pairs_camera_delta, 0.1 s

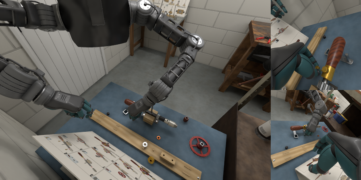R -221 97 482, -1 68 73, 100 -3 4, 42, tips 15 18 124, 23 76 125, 6 76 125, -10 40 66. L 0 144 658, -1 69 73, 95 -22 22, 0, tips 15 -36 124, 16 -58 126, 7 -44 70, -10 -40 62. Base. Camera 614, 1 -68 -73

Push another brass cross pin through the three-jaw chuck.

R: grip=+1 thumb thumb_x=+0 thumb_y=+0 thumb_z=+0 index index_x=+0 index_y=+0 index_z=+0 ring ring_x=+0 ring_y=+1 ring_z=+0 | L: position x=+0 y=-3 z=-4 grip=-1 thumb thumb_x=+0 thumb_y=-8 thumb_z=-3 index index_x=+1 index_y=+8 index_z=-3 middle middle_x=+0 middle_y=+0 middle_z=-3 ring ring_x=+0 ring_y=+0 ring_z=-3
